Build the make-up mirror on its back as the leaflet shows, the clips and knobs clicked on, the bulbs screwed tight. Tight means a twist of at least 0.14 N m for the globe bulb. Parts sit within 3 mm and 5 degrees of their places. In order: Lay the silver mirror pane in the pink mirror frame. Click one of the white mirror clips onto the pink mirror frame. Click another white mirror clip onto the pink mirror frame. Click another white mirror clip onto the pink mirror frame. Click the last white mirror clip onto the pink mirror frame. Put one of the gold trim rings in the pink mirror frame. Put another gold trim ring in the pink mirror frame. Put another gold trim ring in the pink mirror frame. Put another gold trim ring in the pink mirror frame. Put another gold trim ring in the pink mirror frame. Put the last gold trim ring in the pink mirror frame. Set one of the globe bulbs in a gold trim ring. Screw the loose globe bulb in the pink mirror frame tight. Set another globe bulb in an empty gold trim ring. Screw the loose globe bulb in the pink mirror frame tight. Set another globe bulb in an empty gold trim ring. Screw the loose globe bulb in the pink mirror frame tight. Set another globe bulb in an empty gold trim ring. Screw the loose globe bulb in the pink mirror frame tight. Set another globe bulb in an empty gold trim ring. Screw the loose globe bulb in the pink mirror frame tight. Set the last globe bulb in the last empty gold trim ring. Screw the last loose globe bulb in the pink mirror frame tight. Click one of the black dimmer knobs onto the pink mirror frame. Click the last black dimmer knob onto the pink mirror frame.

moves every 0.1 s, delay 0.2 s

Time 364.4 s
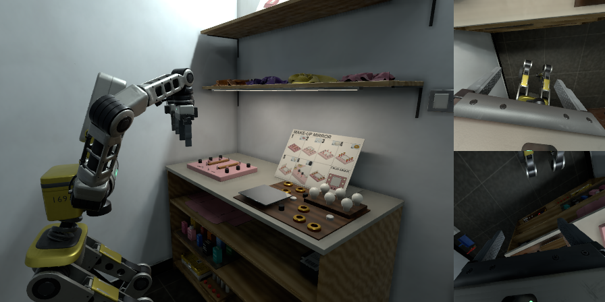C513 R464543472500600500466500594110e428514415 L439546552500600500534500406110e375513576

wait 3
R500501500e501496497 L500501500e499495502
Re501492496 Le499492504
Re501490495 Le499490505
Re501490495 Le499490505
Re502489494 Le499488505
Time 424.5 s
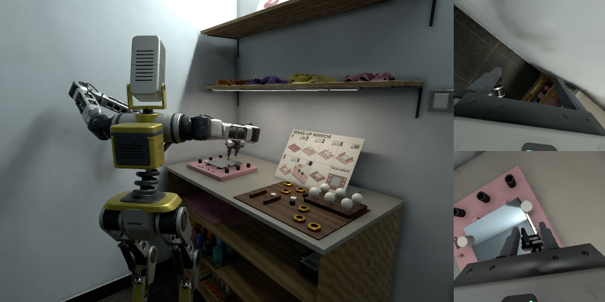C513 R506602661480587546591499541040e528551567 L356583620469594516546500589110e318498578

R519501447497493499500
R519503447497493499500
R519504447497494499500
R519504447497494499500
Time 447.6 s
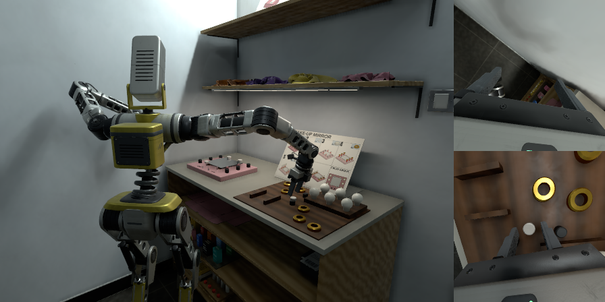C513 R573613527480596521574500568047e533525478 L356583620469594516546500589110e318498578

R499510498500499500491
R499512498
R499512499
R500507500
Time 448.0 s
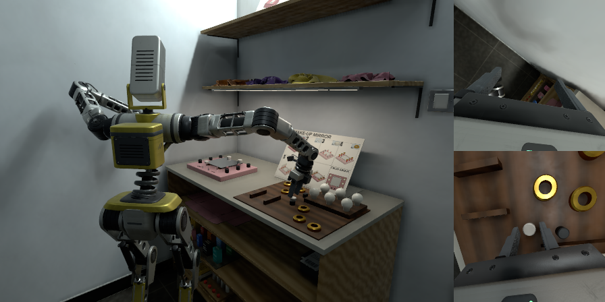C513 R573616526480596521573500568038e534526479 L356583620469594516546500589110e318498578

hold
hold
R500500500500500500463
hold
hold
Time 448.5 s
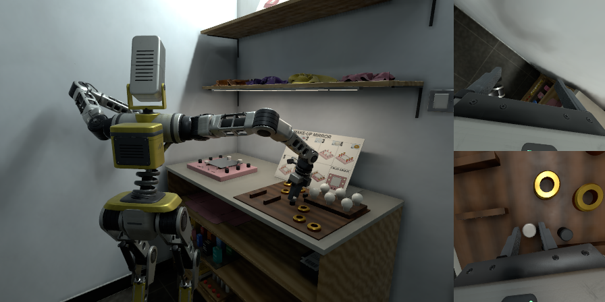C513 R573618526480596521573500568038e535527479 L356583620469594516546500589110e318498578

hold
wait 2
R498495501
R495489505500499500500
R486485516500495500500
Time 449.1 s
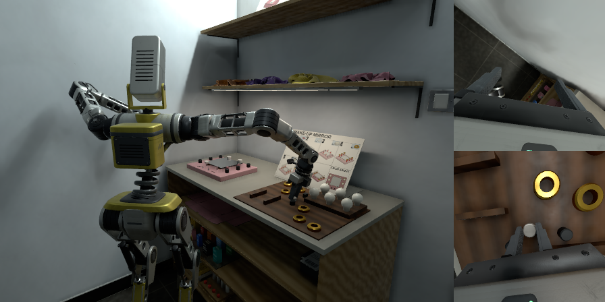C513 R573618526480596521573500568027e535527479 L356583620469594516546500589110e318498578

R476485526500491500500
R469486534500488500500e500497501
R465488538500487500500e504500506
R463491540501487500500
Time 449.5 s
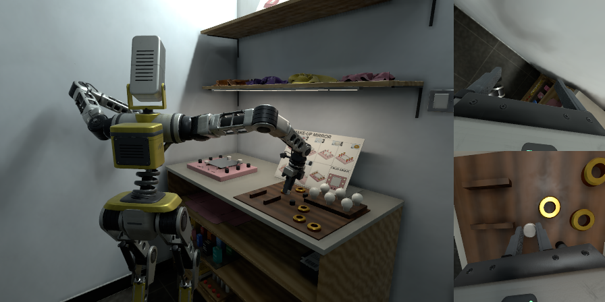C513 R565612534478596519566500575027e534524479 L356583621469594516546500589110e318498578

R463493540501487501500
R463494541500486501500
R464494541500486500500
R464495541500486500500
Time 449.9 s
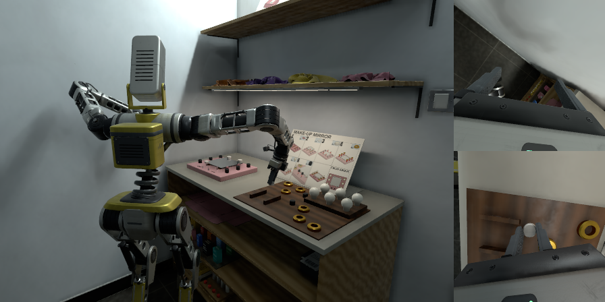C513 R549608552474596515550500587027e536524483 L356583620469594516546500589110e318498578

R463495540500486500500
R463496540500487500500
R464497540501487500500
R464497541501486501500
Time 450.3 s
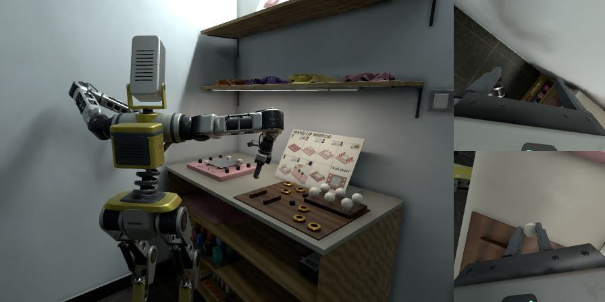C513 R533606569472596509530500595027e542528495 L356583620469594516546500589110e318498578

R464496541500486501500
R464496541500487500500
R464497541501487500500
R464497540501486500500
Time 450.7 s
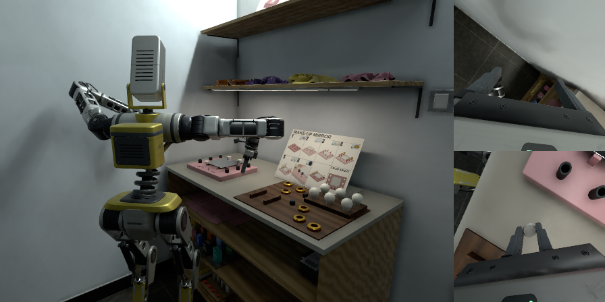C513 R517604587470595503510500599027e547537513 L356583620469594516546500589110e318498578

R464497540500486500500e491515554
R464497541500486500500
R464497541500487500500
R464498539500487500500
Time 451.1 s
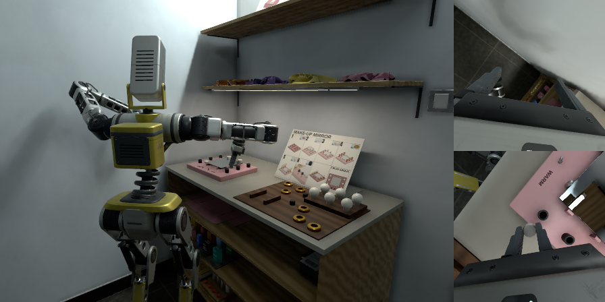C513 R501603604470595497489500599027e545546536 L356583620469594516546500589110e318498578

R466499538501487500500
R472501531501489500500
R480503523501492500500
R490504512
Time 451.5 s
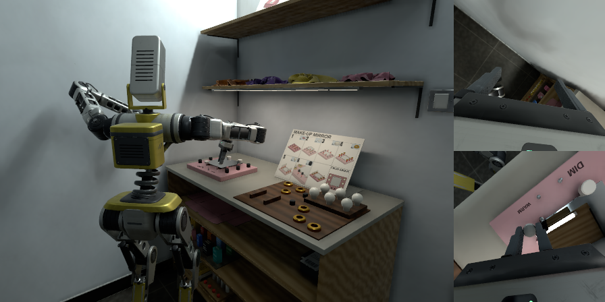C513 R486602621471595491470500595027e534550559 L356583621469594516546500589110e318498578

R497505504
R500504500500500500500
hold
hold
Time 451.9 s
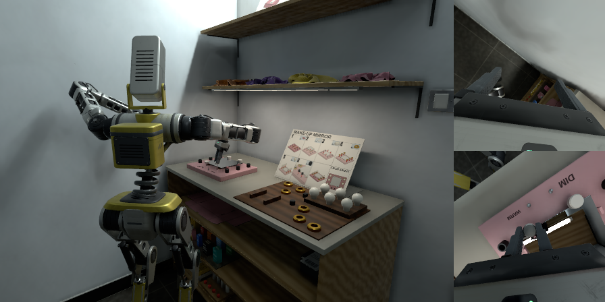C513 R482604626472596490465499594027e529552566 L356583620469594516546500589110e318498578

hold
R501502499
R501505499
R500507499
R500507500
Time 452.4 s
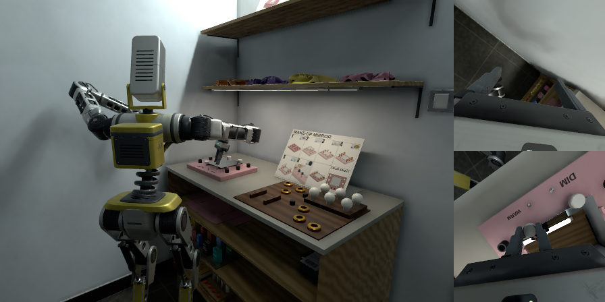C513 R482605625472596490465500594027e529552566 L356583620469594516546500589110e318498578

R500508500
R500510499
R500509500
R500513500
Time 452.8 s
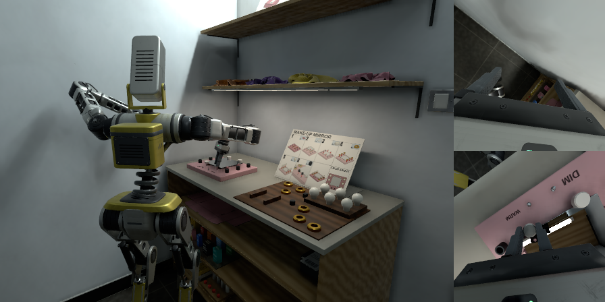C513 R482608625472595490465499594027e529553566 L356583620469594516546500589110e318498578

R501515499
R501517499
R501517499
hold
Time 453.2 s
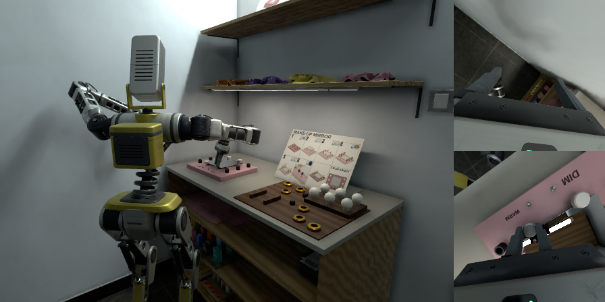C513 R482608625472595490465499594027e528554566 L356583620470594516546500589110e318498578

hold
R501511499
R501505499
R501500499
R501496499
R500495499
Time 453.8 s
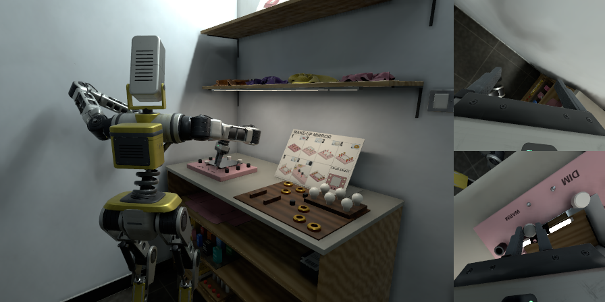C513 R482608625472595490465499594026e529554566 L356583620469594516546500589110e318499578

hold
hold
R501497499
R501499499499500499514
hold
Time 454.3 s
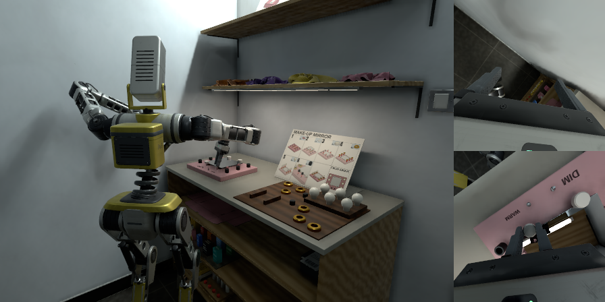C513 R482608625472596491465499594026e529554565 L356583621469594516546500589110e318498578

hold
hold
hold
hold
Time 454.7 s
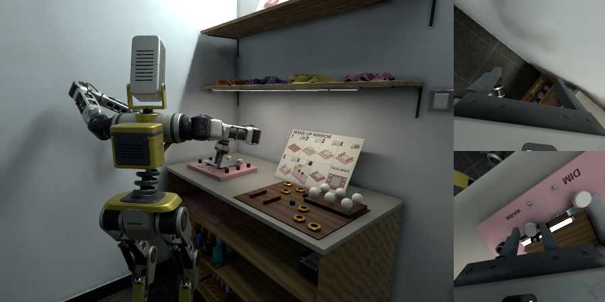C513 R482608625473596490465500594040e529553566 L356583620469594516546500589110e318498578

R501495500
R504490498500502500500
R515488492500507500500
R526490485500511500500
R535493480500514501500
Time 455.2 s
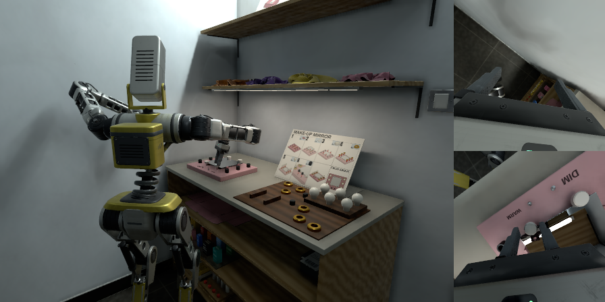C513 R483606625473596490466500594040e529552565 L356583621469594516546500589110e318498578

R539496478500516501500
R541499477500518500500
R542501477500518500500
R542502476500518500500
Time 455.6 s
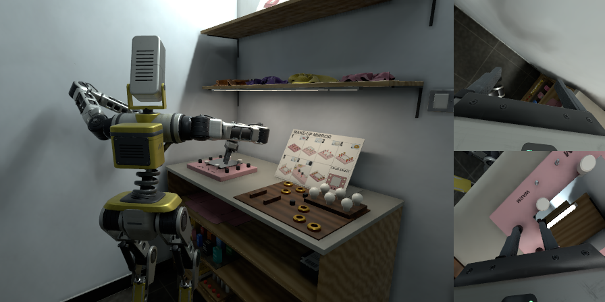C513 R497602617471596496486500599040e538550552 L356583620469594516546500589110e318498578

R542503477500517500522
R542503477499517500500
R542504477499518500500
R543505477500518500500
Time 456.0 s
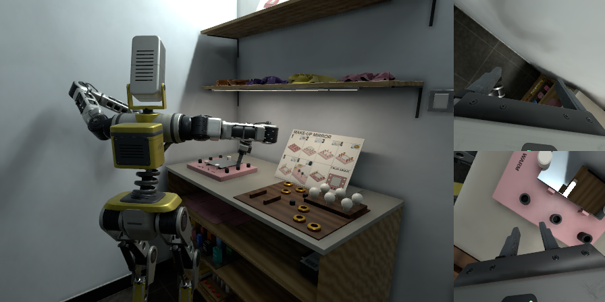C513 R516603607471596504513499599052e545546534 L356583620469594516546500589110e318498578

R543505477500517500500
R542505477500517500500
R542505477500518499500
R543505476500518499500
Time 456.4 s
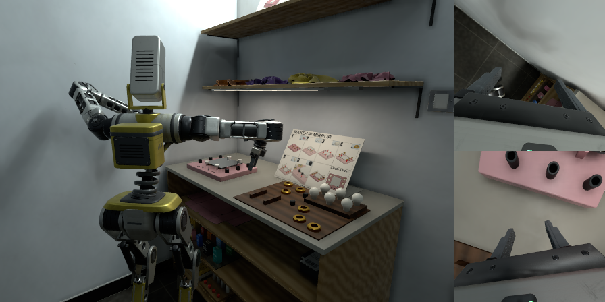C513 R534605597472595512539500592062e547541520 L356583620469594516546500589110e318498578

R543505476500518500500
R543506477500517500500
R542506477500517500500
R542507477500517500500
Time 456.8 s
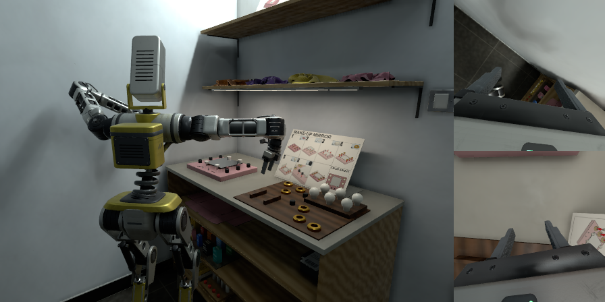C513 R553607587477595519562500578062e546536510 L356583620469594516546500589110e318498578

R540507478500516500500e500500494
R532507482500513500500e500503496
R524507487500510499500
R513507493
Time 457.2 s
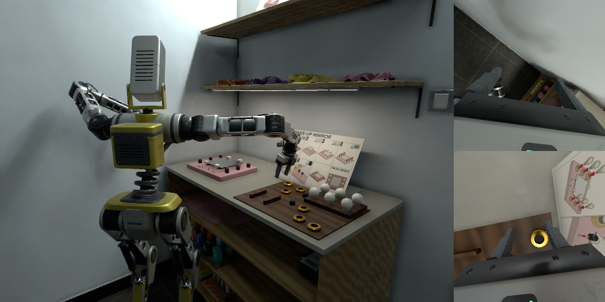C513 R571610577482595524580500560062e546534506 L356583620469594516546500589110e318498578

R504506498499502500500
hold
hold
hold
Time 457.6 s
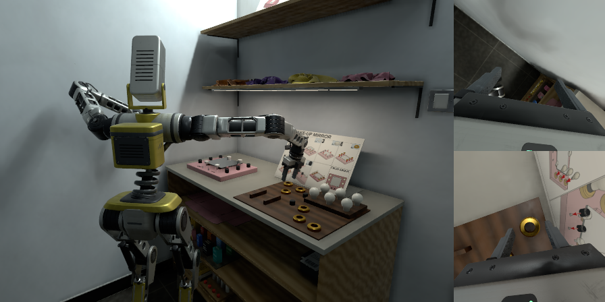C513 R578613574485596525585500552062e546535506 L356583620469594516546500589110e318498578

R499506501500499500495
R498512501
R498515501
R499513500
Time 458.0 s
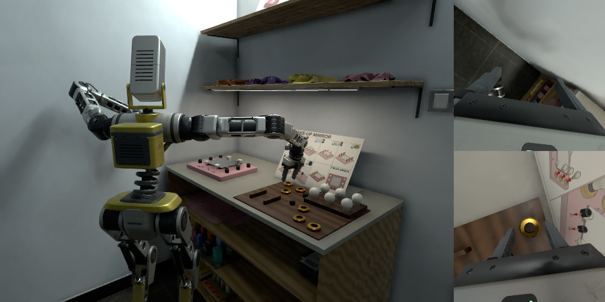C513 R578614574484596525585500553057e546535507 L356583620469594516546500589110e318498578

R500508500
R500503500
hold
R500500500500500499460
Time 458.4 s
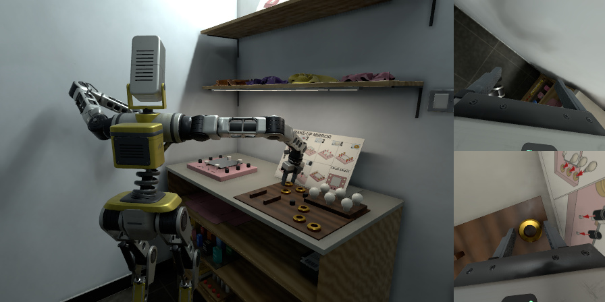C513 R577619574484596525585500553057e546536509 L356583620469594516546500589110e318498578

R500500500500500500460
R500500500500500500460
R500500500500500500490
R500500500500500500490
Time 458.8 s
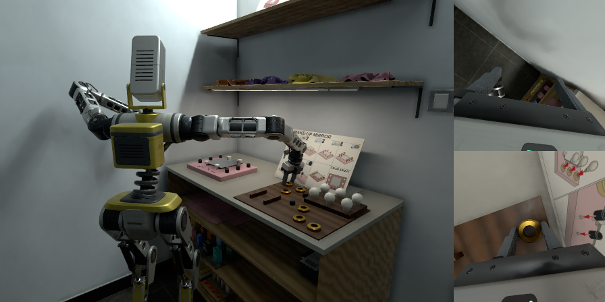C513 R577619574485596525585500553047e546536509 L356583620469594516546500589110e318498578

R500500500500500500490
hold
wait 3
R498494502
R495489504
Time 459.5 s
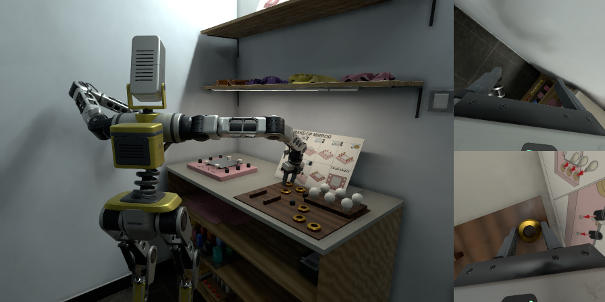C513 R577619574485596525585500553047e546536509 L356583620469594516546500589110e318498578

R484486512
R473484520
R464485526
R459488530
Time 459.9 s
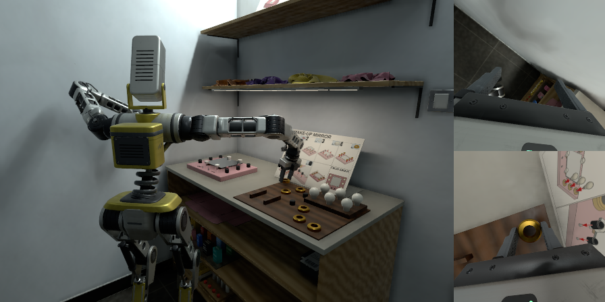C513 R572614578485596525585500553047e546535507 L356583620469594516546500589110e318498578

R457491532
R457491532
R457492532
R457493532
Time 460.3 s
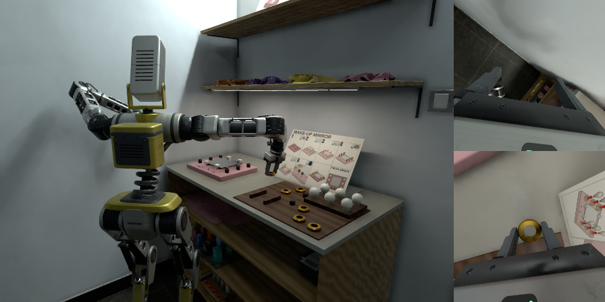C513 R555609591485596525585500553047e546536509 L356583620469594516546500589110e318498578

R457493532
R457494531
R457495532
R456495532
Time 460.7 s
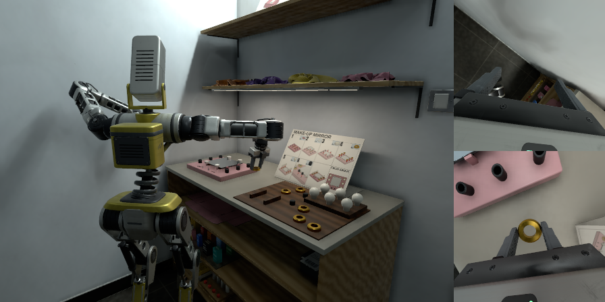C513 R536606604485596525585500553047e547540518 L356583620469594516546500589110e318498578

R457494532e495510535
R457495532501500500500
R457495532
R457496531
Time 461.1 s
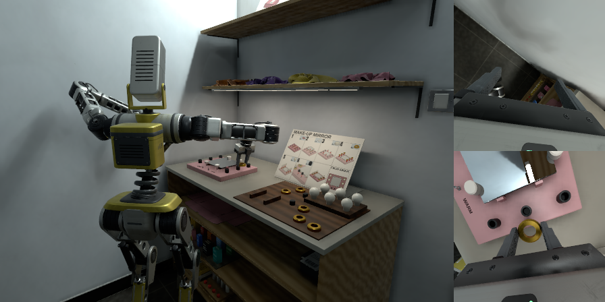C513 R517604618485596525585500553047e545546533 L356583620469594516546500589110e318498578

R457496532
R456497532
R457497532
R457497532
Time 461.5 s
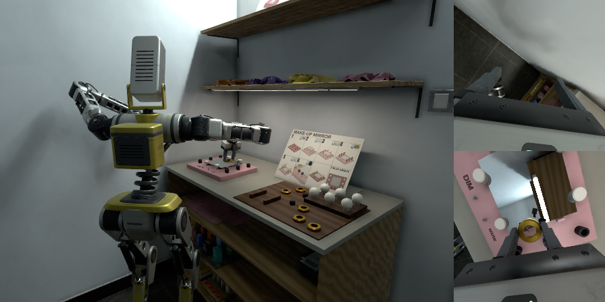C513 R497602632485596525585500553047e539550551 L356583620469594516546500589110e318499578

R457497532
R457498532
R456499532
R457500532
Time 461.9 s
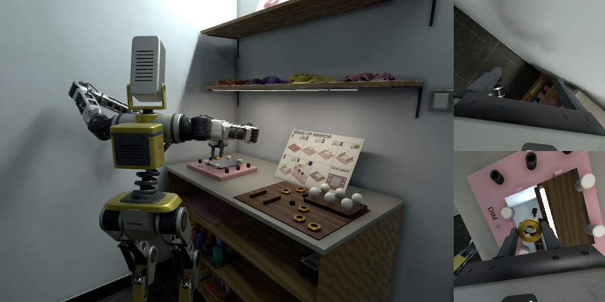C513 R478601646485596525585500553047e527552568 L356583620469594516546500589110e318499578

R458502531
R461505528
R470508522
R481510515
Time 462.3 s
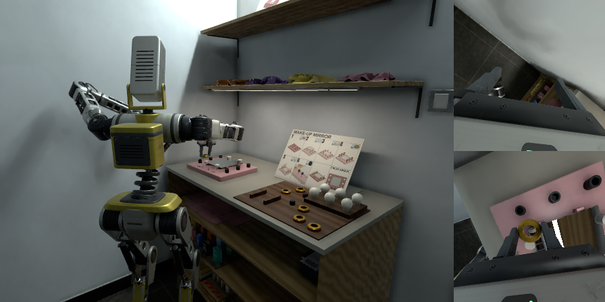C513 R462601657485596525585500553047e509552583 L356583620469594516546500589110e318499578

R491510508
R497507502
R500503500
hold
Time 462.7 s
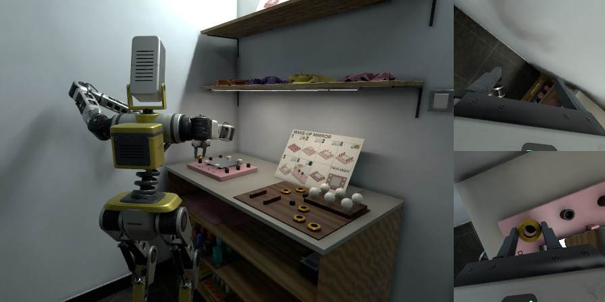C513 R452605664485596525585500553047e497553588 L356583621469594516546500589110e318499578

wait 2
R501501501
R502501502
R501503501
R500504500
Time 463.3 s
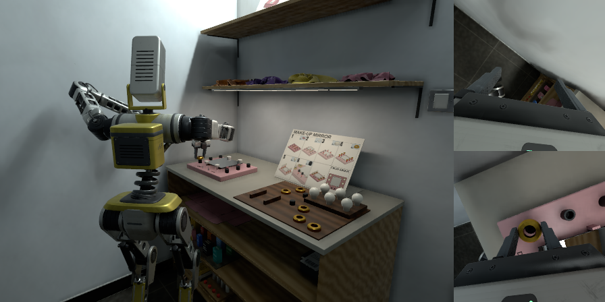C513 R452606665485595526585500553047e497553588 L356583620469594516546500589110e318499578

R500505500
R500505500
R500507500
R500509500
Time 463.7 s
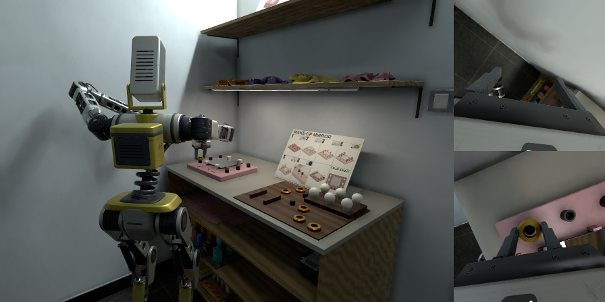C513 R453608665485595525585500553047e496554588 L356583620469594516546500589110e318499578

R500510500
R500509500
R500506500
R500504500
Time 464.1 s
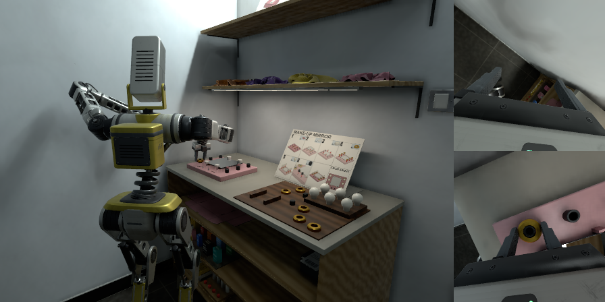C513 R452611665484595525585500553047e496556588 L356583620469594516546500589110e318499578

hold
hold
hold
R500500500500500500511
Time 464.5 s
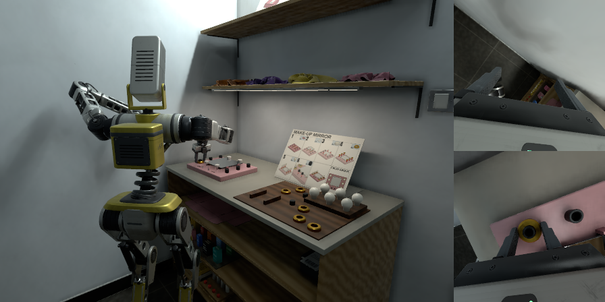C513 R452613665485595525585500553047e496557588 L356583620469594516546500589110e318499578

hold
hold
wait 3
R501493500500501500500
R504486497500504500500
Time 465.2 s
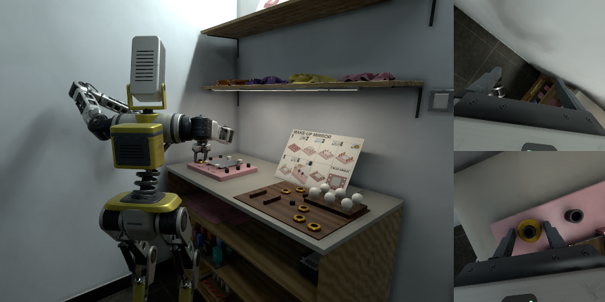C513 R452613665485595525585500553058e496557588 L356583620469594516546500589110e318499578

R515481490501512501500
R526480482503522501500
R536483475504529501500
R542489470504533501500
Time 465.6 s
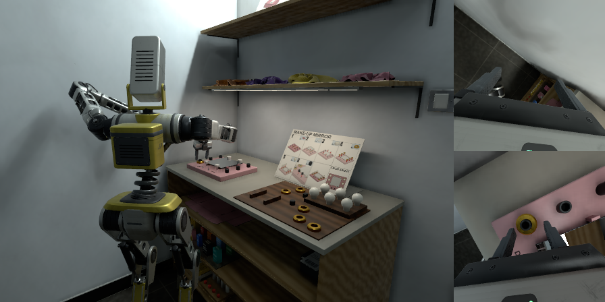C513 R457607662487595529591500541058e500555586 L356583621469594516546500589110e318499578

R545494467504535501500
R546497465504535500504
R546499464504533499500e531497470
R545500463503531499500
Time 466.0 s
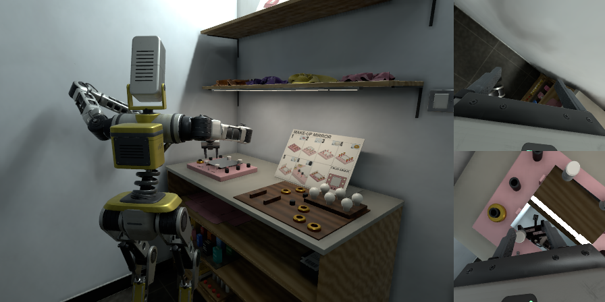C513 R475602649503592538600500493058e519554575 L356583620469594516546500589110e318499578

R545501462503530499500
R544502461503529498500
R543503459502527498500
R542502458502526498500
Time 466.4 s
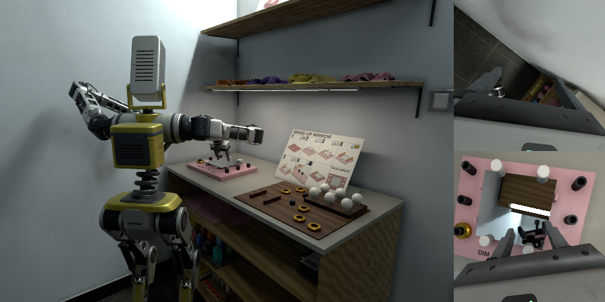C513 R495602633522590538586500449062e532553562 L356583620470594516546500589110e318498578

R542502458502525497500
R541502457501523497500
R540502457501522497500
R538502456501521498500
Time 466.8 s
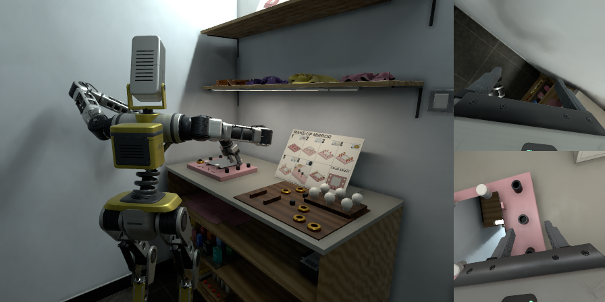C513 R514603615538588530561500421062e540552547 L356583620469594516546500589110e318498578

R537503454500520498500
R536503454500519497500
R534502453500518497500
R533502452500518498500
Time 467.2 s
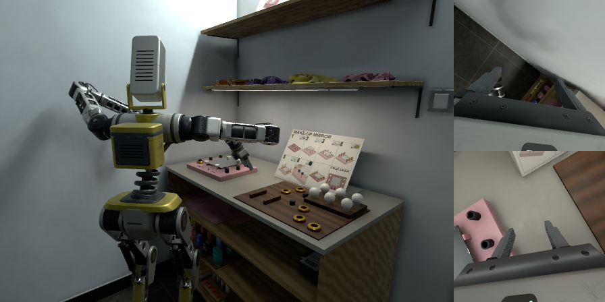C513 R531604595548586517534500406062e545547530 L356583620469594516546500589110e318498578

R532502451500518498500
R530502450500518497500
R528502449500517497500
R526502448500517498500e491480464
